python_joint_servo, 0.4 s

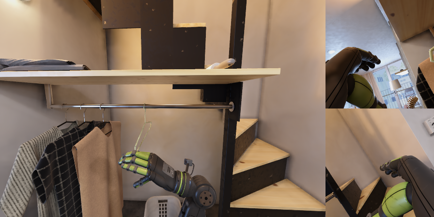R joints 95 87 -56 133 -123 30 -60, 416 -215 1393, 50 86 -8, 80 -43 42, 96, tips 15 -12 123, 21 106 124, 4 106 125, -13 107 122, -28 104 102. L joints 31 6 -4 121 46 95 -155, 241 386 1226, -57 76 -30, 32 -12 -94, 88, tips 3 4 124, 21 -100 126, 4 -100 125, -12 -101 122, -28 -100 105. Torso joints 437. Camera 84 67 1468, 67 73 -12, 74 -67 0
right.servo_j([1.659, 1.520, -0.974, 2.320, -2.150, 0.527, -1.042])
right.gripper.move(0.096)
right.move_thumb(0.015, -0.012, 0.123)
right.move_index(0.021, 0.106, 0.124)
right.move_middle(0.004, 0.106, 0.125)
right.move_ring(-0.013, 0.107, 0.122)
right.move_little(-0.028, 0.104, 0.102)
left.servo_j([0.547, 0.099, -0.075, 2.120, 0.795, 1.662, -2.701])
left.gripper.move(0.088)
left.move_thumb(0.003, 0.004, 0.124)
left.move_index(0.021, -0.100, 0.126)
left.move_middle(0.004, -0.100, 0.125)
left.move_ring(-0.012, -0.101, 0.122)
left.move_little(-0.028, -0.100, 0.105)
torso.move(0.437)

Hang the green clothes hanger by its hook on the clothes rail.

finish()
